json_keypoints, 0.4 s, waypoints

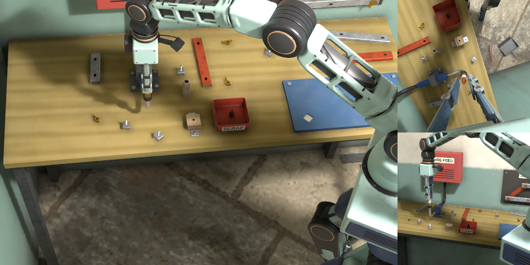R 686 -32 979, 0 0 -100, -43 90 0, 26. Camera 192 936 2342, 19 -53 -83, -92 -39 4
{"arm": {"points": [686.3, -32.0, 1099.4, 695.8, -52.4, 979.3, 676.1, -11.2, 979.4]}}

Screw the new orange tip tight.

{"arm": {"points": [686.8, -31.1, 1099.1, 707.8, -36.2, 978.9, 663.5, -25.3, 979.3]}}
